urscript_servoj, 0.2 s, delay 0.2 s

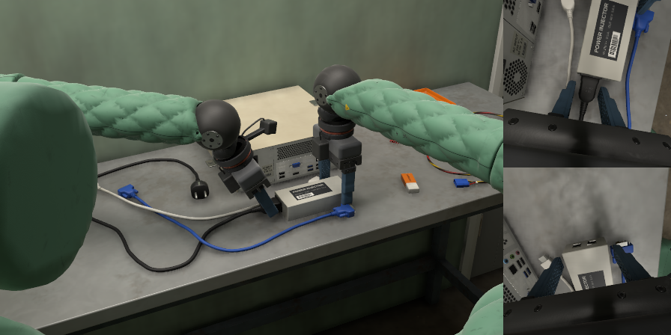R joints 94 28 -91 88 -87 91 -75, 854 -43 828, 0 0 -100, -70 -71 0, 79. L joints 103 42 -104 114 84 -59 30, 759 66 824, 30 -30 -91, -71 -71 0, 36. Torso joints 455. Camera -82 -306 1436, 78 37 -50, 40 -91 -5
servoj([1.6370, 0.4825, -1.5888, 1.5413, -1.5236, 1.5798, -1.3021]) # right
rq_move(71) # right
servoj([1.7907, 0.7408, -1.8072, 1.9972, 1.4605, -1.0363, 0.5150]) # left
rq_move(171) # left
set_torso([0.455])

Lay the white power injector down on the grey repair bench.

servoj([1.6647, 0.4843, -1.5707, 1.5373, -1.5010, 1.6119, -1.3067]) # right
servoj([1.8107, 0.7583, -1.7888, 2.0141, 1.4870, -1.0595, 0.5062]) # left
